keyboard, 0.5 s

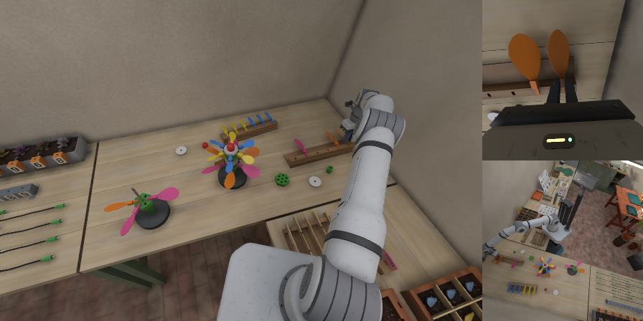R 507 749 681, 2 100 -7, 96 0 30, 9. Base. Head 11 53. Camera 801, 0 80 60, 100 0 0

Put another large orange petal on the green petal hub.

> a8 r79 s2 x3
